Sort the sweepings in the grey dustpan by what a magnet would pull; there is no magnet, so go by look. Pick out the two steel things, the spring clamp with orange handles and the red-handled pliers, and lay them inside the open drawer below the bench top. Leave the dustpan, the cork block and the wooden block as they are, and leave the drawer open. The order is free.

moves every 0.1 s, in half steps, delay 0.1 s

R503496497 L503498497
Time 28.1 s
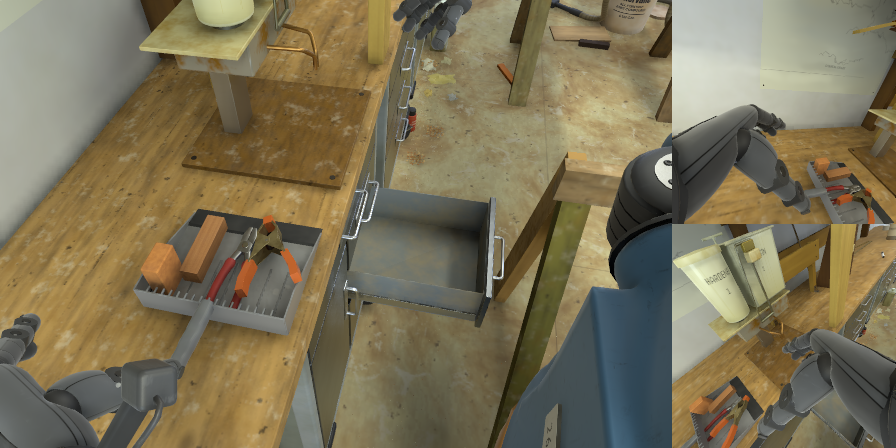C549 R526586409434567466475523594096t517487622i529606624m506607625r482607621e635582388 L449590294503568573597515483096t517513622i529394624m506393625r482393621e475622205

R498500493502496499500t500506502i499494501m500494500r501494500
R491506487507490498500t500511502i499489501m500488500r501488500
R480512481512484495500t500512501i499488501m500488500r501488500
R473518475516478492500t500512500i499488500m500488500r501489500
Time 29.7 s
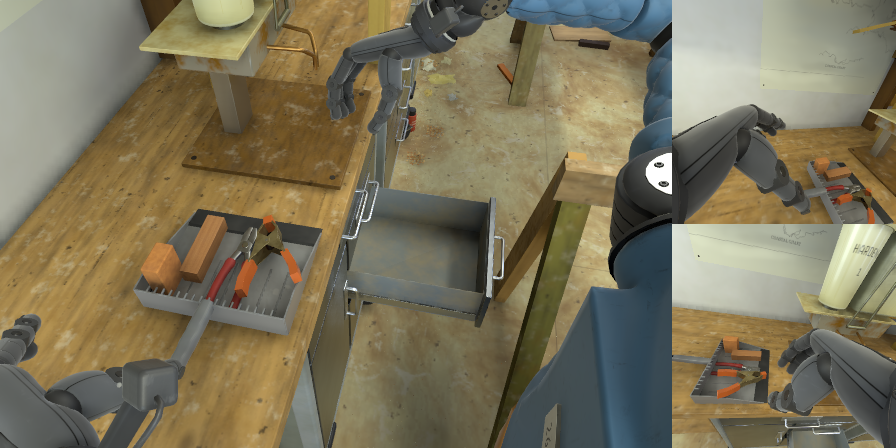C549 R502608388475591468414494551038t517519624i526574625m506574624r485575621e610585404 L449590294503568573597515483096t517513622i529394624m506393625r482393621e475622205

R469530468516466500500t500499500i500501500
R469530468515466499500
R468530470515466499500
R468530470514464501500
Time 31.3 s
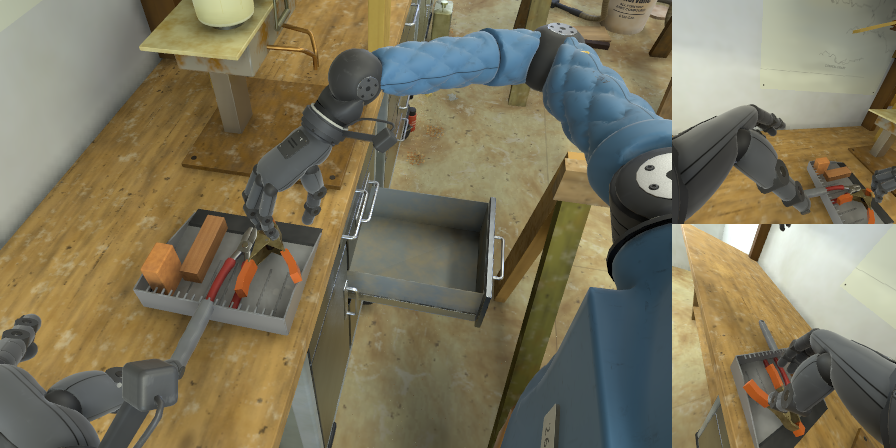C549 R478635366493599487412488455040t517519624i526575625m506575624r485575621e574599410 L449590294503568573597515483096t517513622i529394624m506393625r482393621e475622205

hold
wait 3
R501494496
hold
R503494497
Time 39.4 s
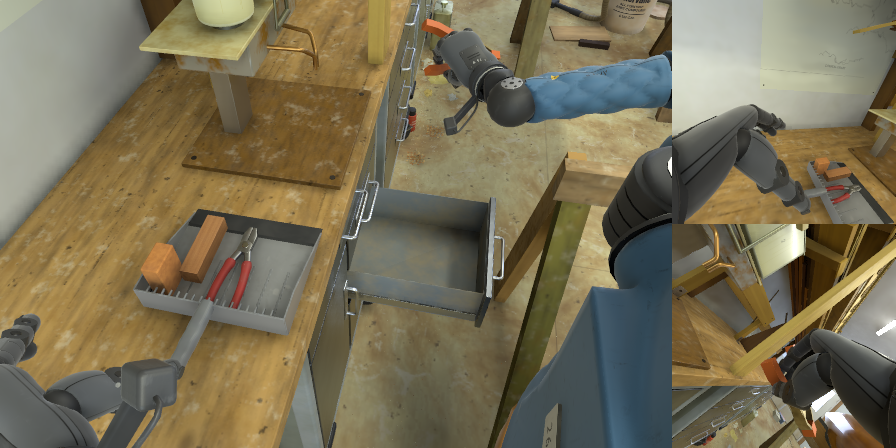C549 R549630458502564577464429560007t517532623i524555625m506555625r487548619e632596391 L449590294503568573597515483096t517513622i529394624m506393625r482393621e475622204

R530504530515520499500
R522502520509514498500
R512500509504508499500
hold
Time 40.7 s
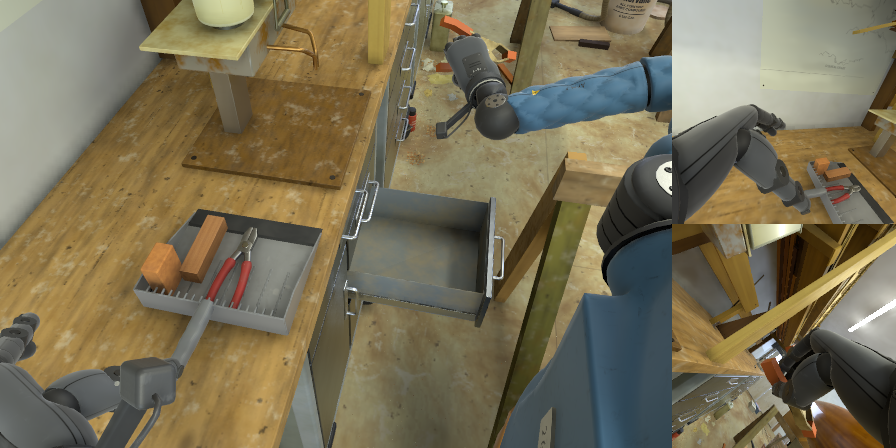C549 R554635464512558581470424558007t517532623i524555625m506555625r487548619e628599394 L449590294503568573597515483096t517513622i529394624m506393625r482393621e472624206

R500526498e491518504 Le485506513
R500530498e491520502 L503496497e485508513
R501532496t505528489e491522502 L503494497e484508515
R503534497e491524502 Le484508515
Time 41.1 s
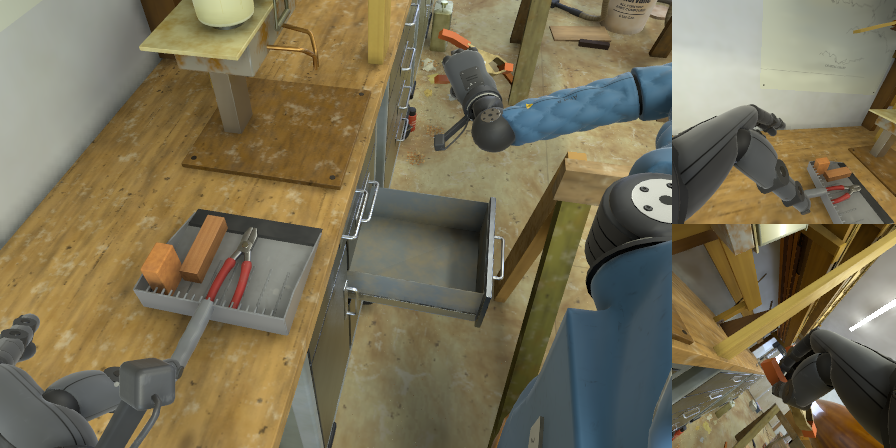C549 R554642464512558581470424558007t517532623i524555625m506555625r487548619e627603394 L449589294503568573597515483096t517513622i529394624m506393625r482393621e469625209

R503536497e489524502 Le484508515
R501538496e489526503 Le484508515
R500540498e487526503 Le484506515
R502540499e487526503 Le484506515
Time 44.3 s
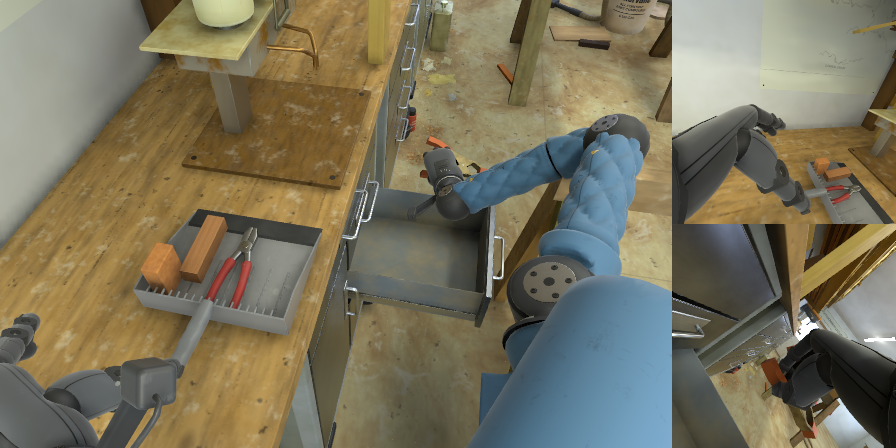C549 R553713467522583552482451586007t517532623i524555625m506554624r487548619e605635404 L449590294503568573597515482096t517513622i529394624m506393625r482393621e457630221

R498596510469514499500
R498596510469514501500
R498596510471514501500
R498596510471512499500
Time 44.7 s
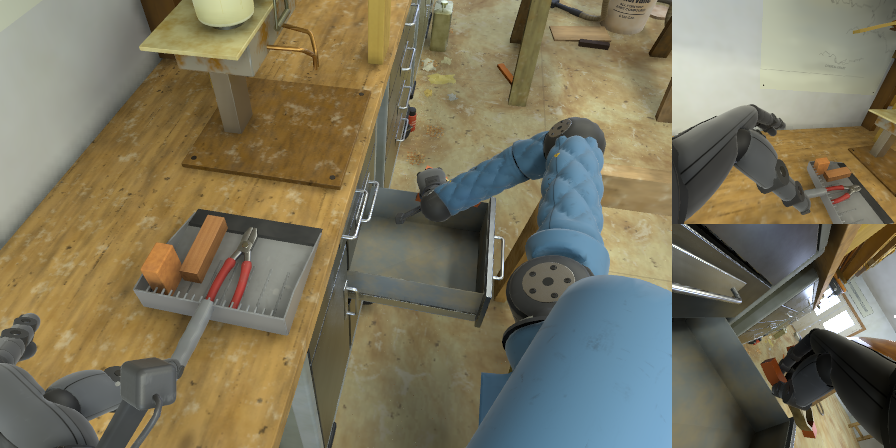C549 R553736469527592528492473596007t517532623i524555625m506555624r487548619e592641410 L449590294503568573597515482096t517513622i529394624m506393625r482393621e457630221

R498596508473510500500
R498594508479508501500
R501596504485506501500
R500596502492504500500
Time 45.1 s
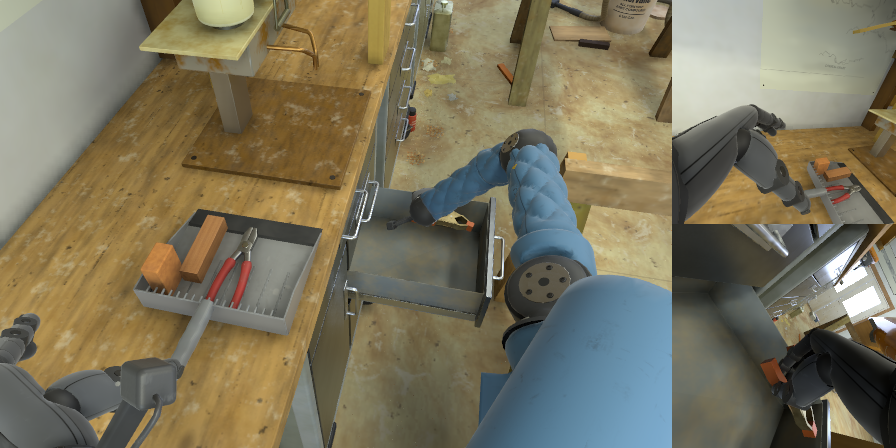C549 R552759470528595510499490599007t517532623i524555625m506555624r487548619e575651413 L449590294503568573597515482096t517513622i529394624m506393625r482393621e457630221

R500594500496502499500
R502584499
R502568499
R500548498
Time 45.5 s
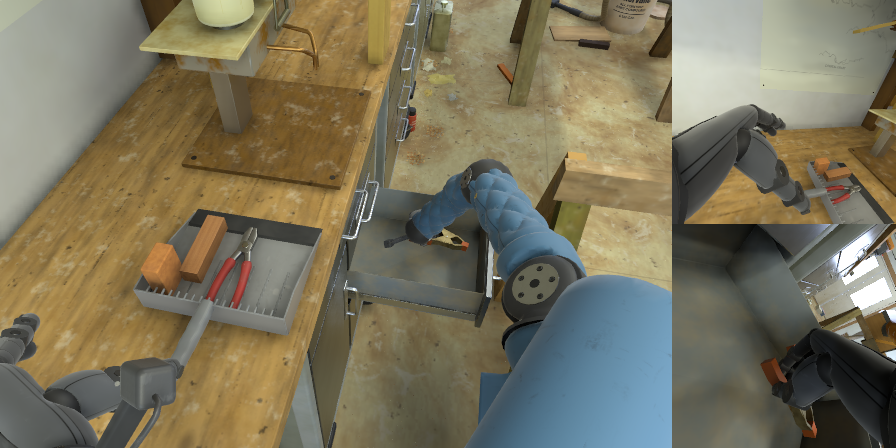C549 R552778470528596508499492600007t517532623i524555625m506555624r487548619e562667410 L449590294503568573597515482096t517513622i529394624m506393625r482393621e457630221

R500532498
R500522498
R502520499
R502520499
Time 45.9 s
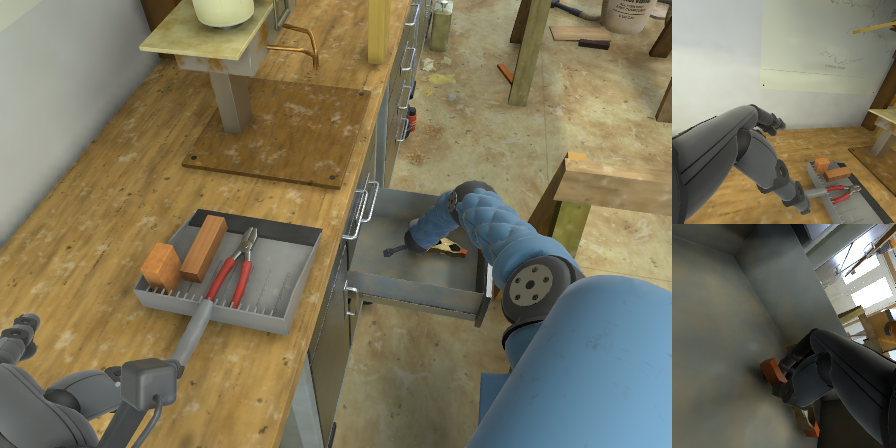C549 R552785470528596508499492600007t517532623i524555625m506554624r487548618e559674406 L449590294503568573597515482096t517513622i529394624m506393625r482393621e457630221

R500518498
R501512496t503528489m500488493r500502501
hold
hold
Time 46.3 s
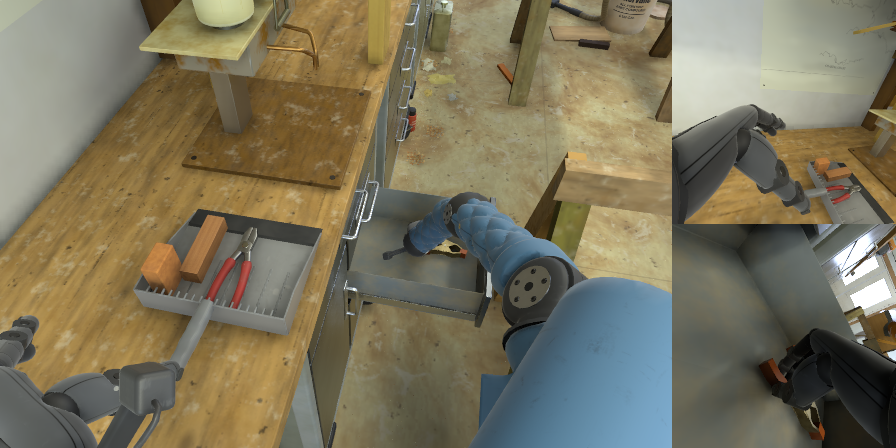C549 R552787471530595509499491600007t517531623i524555625m506554624r487548617e557678405 L449590293503568573597515482096t517513622i529394624m506393625r482393621e457630221

Rr500503502
Rt503522493i499485494m500491496r500502502
R499502494t501508498i500495498m500497498r500501501
R499496494t500499500i500501500m500501500r500501500
R501496496t500499500i500501500
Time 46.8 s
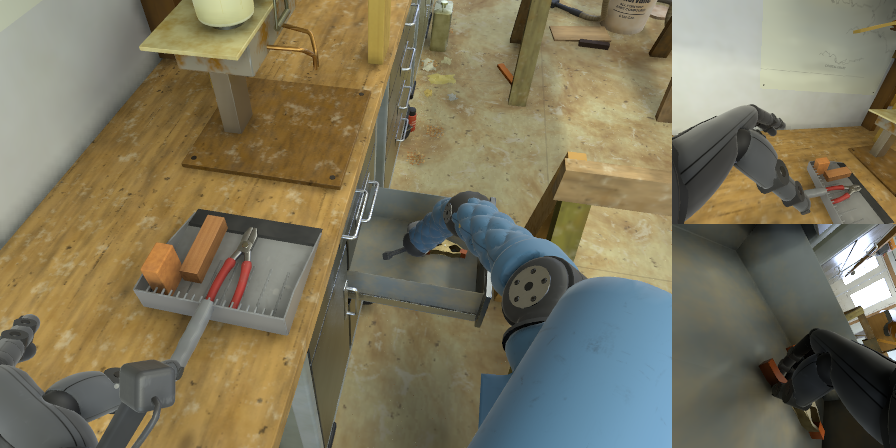C549 R552787470529595508500491600009t517530623i524556625m506555624r487549618e558677405 L449590294503568573597515482096t517513622i529394624m506393625r482393621e457630221

Rt500498500i500501500m500501500r500502500
Rt500498500i500502500m500502500r500503500
R500492498t500495500i501507500m500507500r500505500
R500474498t500491500i501513500m500513500r499514502
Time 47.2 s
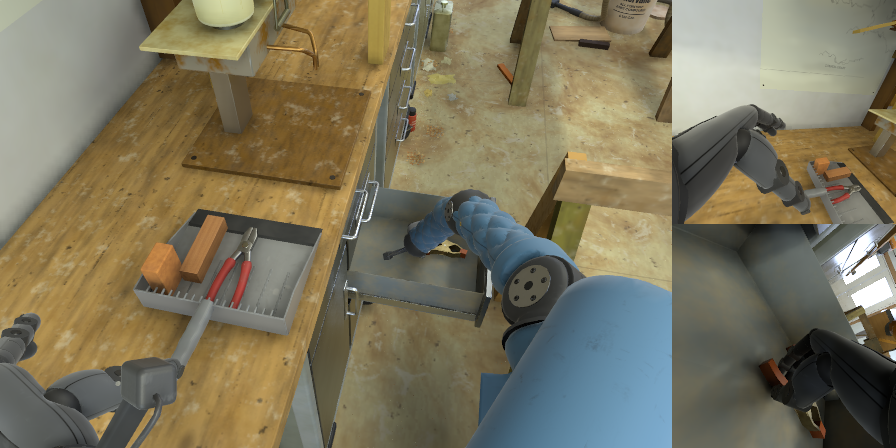C549 R552787470529595508499491600016t517527624i525559625m506559624r487552617e558676405 L449590294503568573597515482096t517513622i529394624m506393625r482393621e457630221

R500450498t500488500i502516500m500513500r498519503e515448524
R502424499t500485500i502517500m500514500r498521503e534424531
R502404499t500484500i502517500m500515500r498521502e551414529
R502390499503500503500t500490500m500515500r499513501
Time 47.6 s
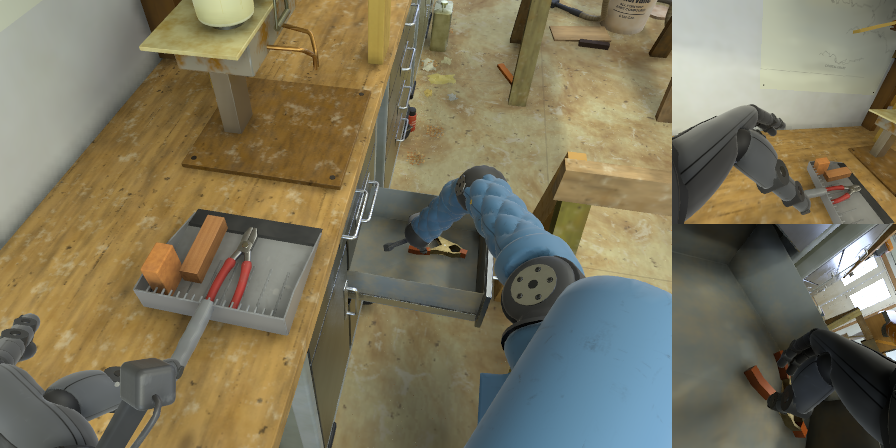C549 R552772470529595509499491600052t517510624i527580625m506577625r485576621e566661412 L449590294503568573597515482096t517513622i529394624m506393625r482393621e457630221

R501386496507498504500t500496500r499510500
R501386496515496506500
R499388496523492508500t500501500
R499396496530490512500
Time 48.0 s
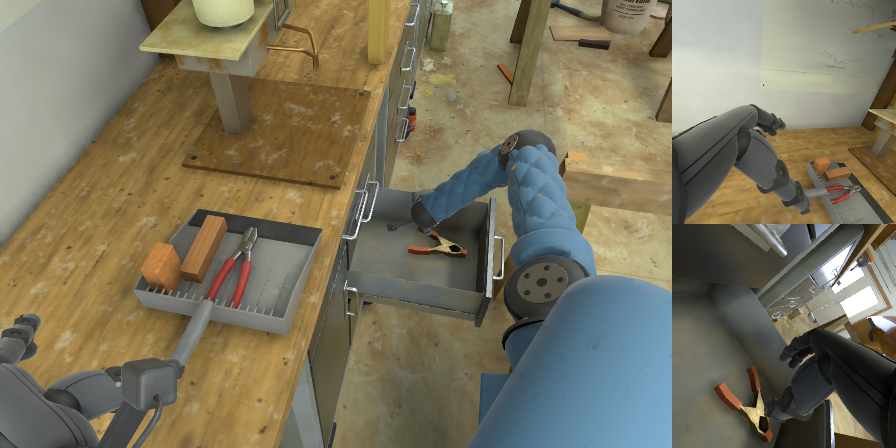C549 R552748470524595520497480598063t517506624i527586625m506586624r484586621e584645412 L449590294503568573597515482096t517513622i529394624m506393625r482393621e457630221

R501404496534490512500r500501500e566468483
R501412494534490512500e554478482
R499418494534490514500
R499416496535490515500
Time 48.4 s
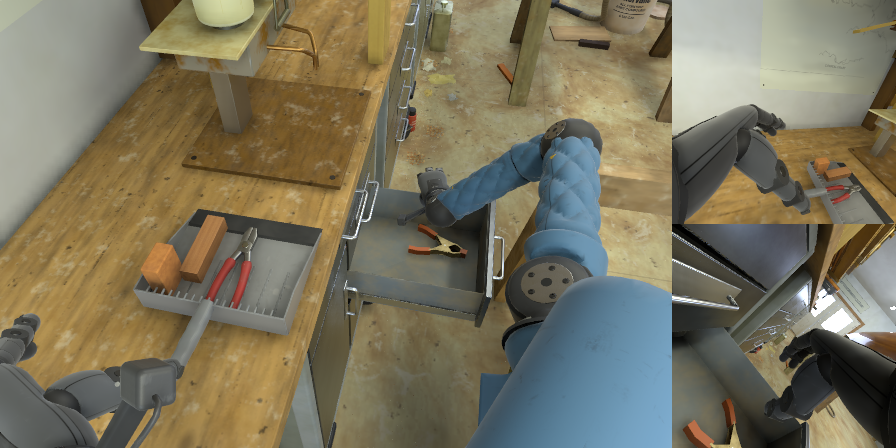C549 R551728470512588545493456589063t517507624i527586625m506587624r484587621e597639408 L449590294503568573597515482096t517513622i529394624m506393625r482393621e457630221

R499414496536490513500
R499408498536490513500
R497400497534490512500
R495394497531492510500
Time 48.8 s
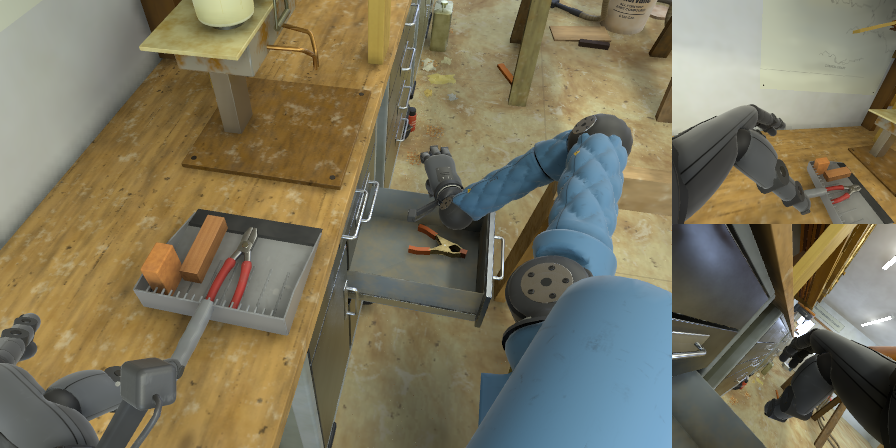C549 R550708470500574567492433574063t517507624i527586625m506587624r484587621e605634404 L449590294503568573597515482096t517513622i529394624m506393625r482393621e457630221

R492390498527494509500
R491388502521496507500
R489388502517498506500
R487388501512500503500
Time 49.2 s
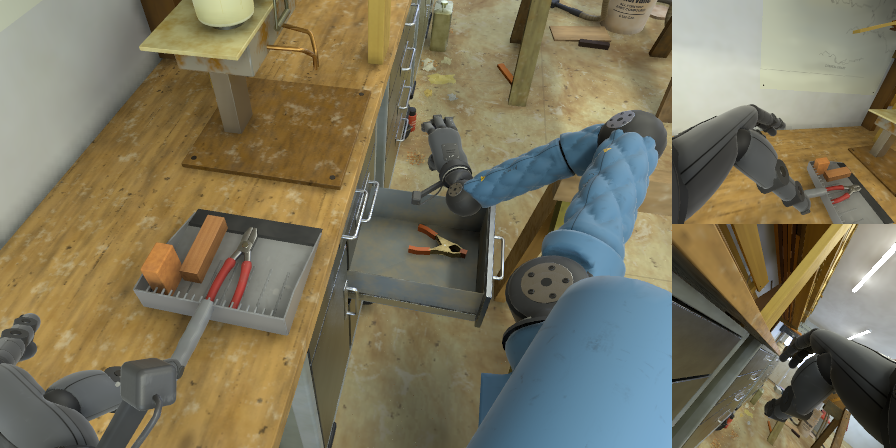C549 R548684471494562578494422562063t517507624i527586625m506587624r484587621e613628398 L449590294503568573597515482096t517513622i529394624m506393625r482393621e457630221

R485388501508502502500e526488478
R484388500
R481390495
R476392488500498498500
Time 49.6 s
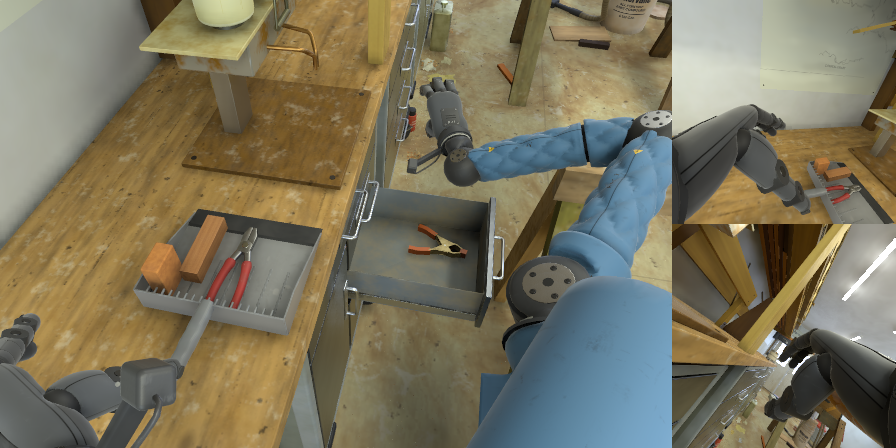C549 R544660471494560580495420560063t517507624i527586625m506587624r484587621e618625393 L449590294503568573597515482096t517513622i529394624m506393625r482393621e457630221

R468394478501494496500
R461400466499490496500
R455408456497486495500
R449418446495484495500
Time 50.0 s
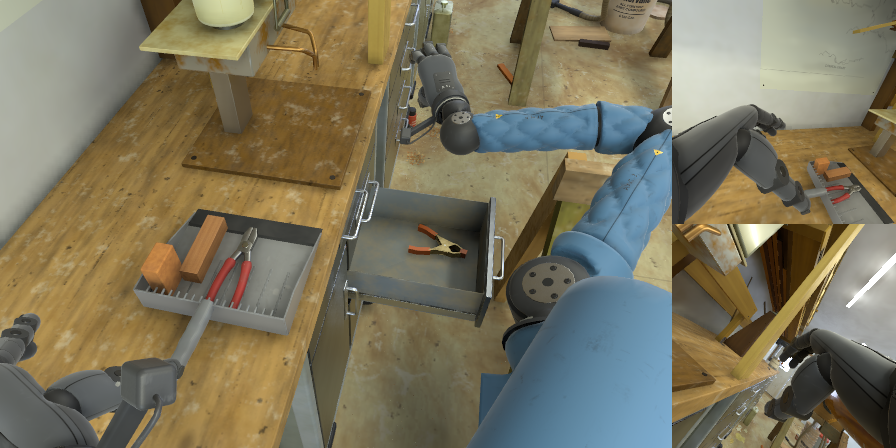C549 R535639464491561578488421560063t517507624i527586625m506587624r484587621e619621391 L449590294503568573597515482096t517513622i529394624m506393625r482393621e457630221

R443428437493480494500
R439440429492476492500
R438448425490474491500
R437454421490472491500
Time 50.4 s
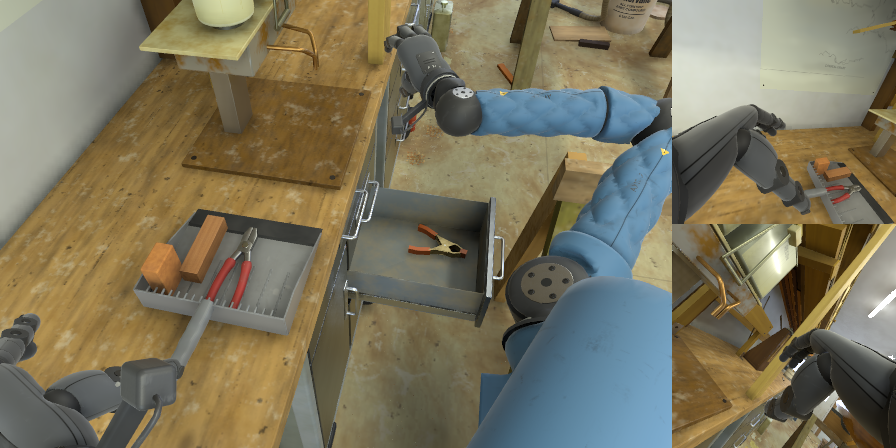C549 R521626449482567572473426562063t517507624i527586625m506587624r484587621e616619393 L449590294503568573597515482096t517513622i529394624m506393625r482393621e457630221

R436458418490472491500
R435462420490472491500
R435464420490472491500e446496534
R437466421490472491500e437500538
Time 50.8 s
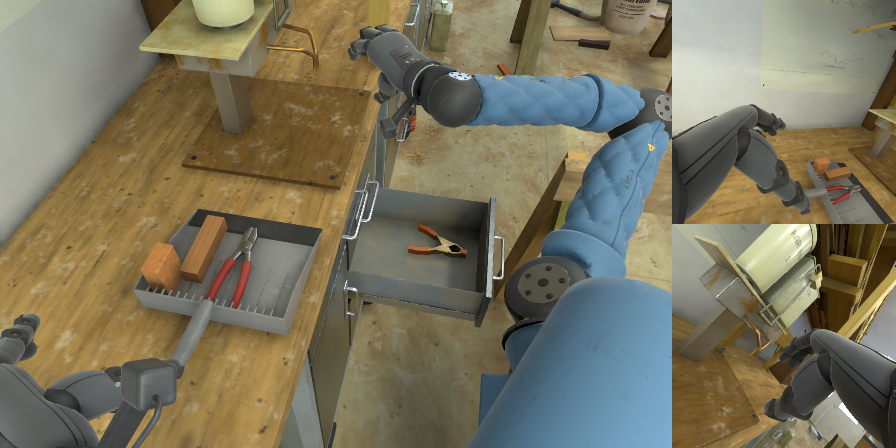C549 R506618432473574561455434560063t517507624i527586625m506587624r484587621e607618399 L449590294503568573597515482096t517513622i529394624m506393625r482393621e457630221

R437470421488472489500e421508544
R440482426488472489500e425504537
R443492428488474491500e448472512
R444498427488474491500e465442491
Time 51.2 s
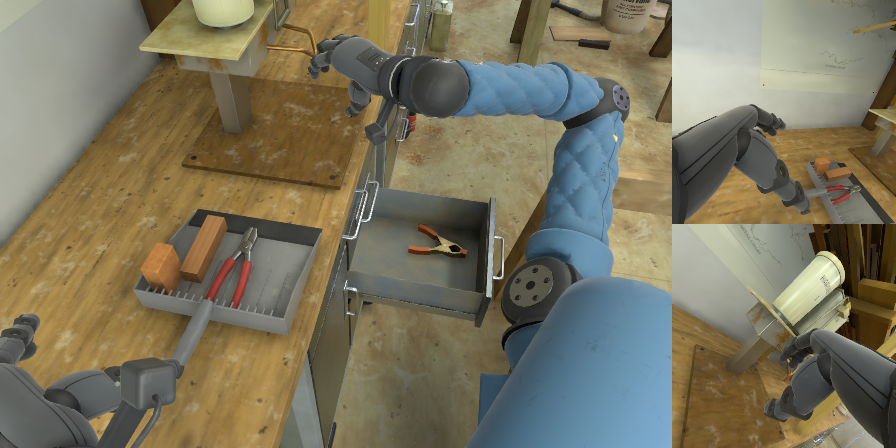C549 R493615415469582548438444555063t517507624i527586625m506587624r484587621e593616405 L449590294503568573597515482096t517513622i529394624m506393625r482393621e457630221

R439508419488472489500e465430483
R436522418486470488500
R435534420484470488500
R439544423485472486500
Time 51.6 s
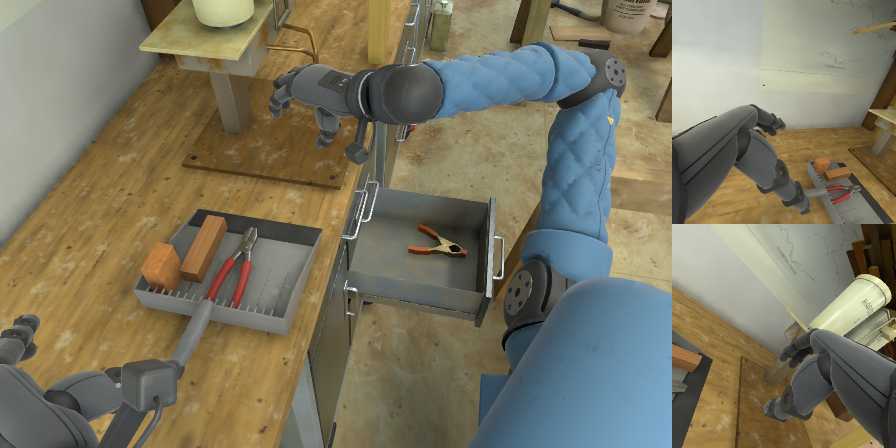C549 R479621398469589533422457545063t517507624i527586625m506587624r484587621e585602402 L449590294503568573597515483096t517513622i529394624m506393625r482393621e457630221

R442552426485472486500
R445558429487474486500
R447562431487474486500
R448562434487476486500
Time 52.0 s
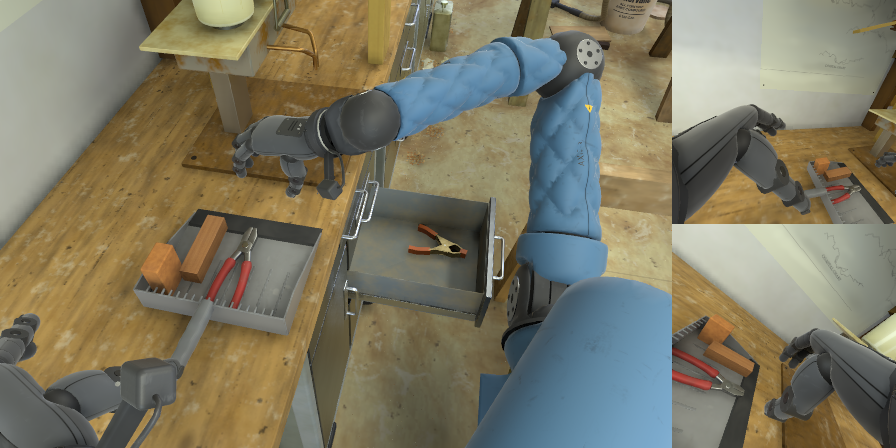C549 R467635382476595518410471532063t517507624i527586625m506587624r484587621e573595399 L449590294503568573597515482096t517513622i529394624m506393625r482393621e457630221

R449558438487476486500
R460546447488480489500
R470532462491486494500
R483516475496492499500
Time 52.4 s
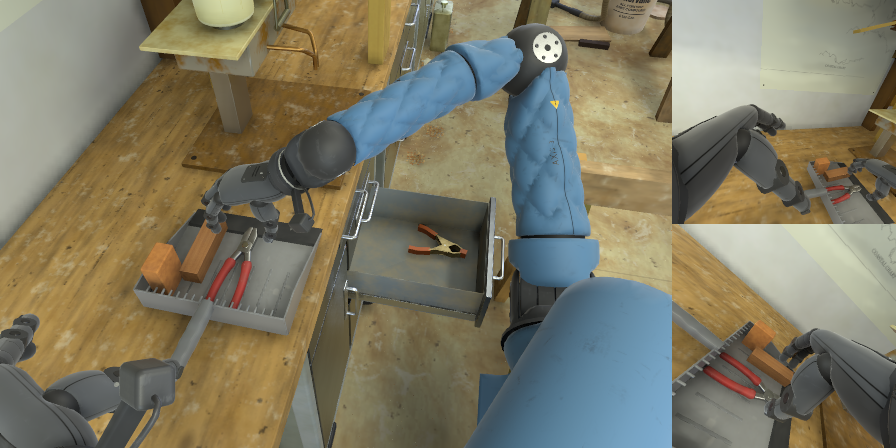C549 R458646370483598506404482521063t517507624i527586625m506587624r484587621e560592397 L449590294503568573597515482096t517513622i529394624m506393625r482393621e457630221

R495504488498496500500
hold
hold
hold
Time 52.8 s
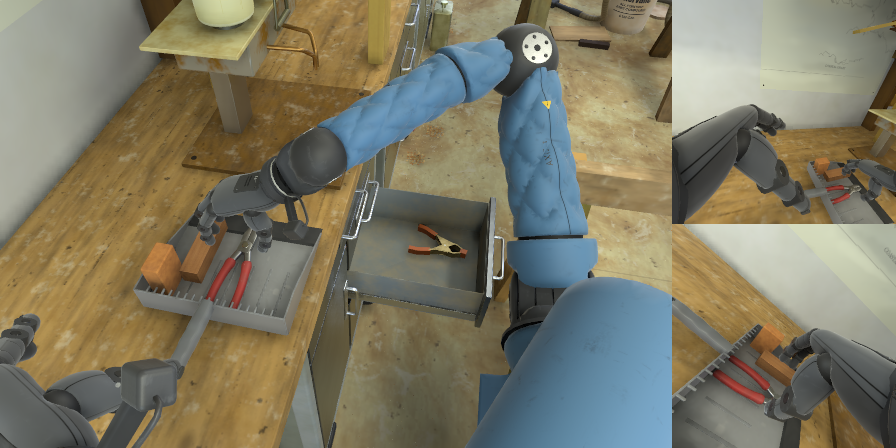C549 R457647369483598505403483519063t517507624i527586625m506587624r484587621e559592397 L449590294503568573597515482096t517513622i529394624m506393625r482393621e457630221

hold
R500508500499500496500
R496522501497500489500
R491540502496500483500
R491548504494500482500
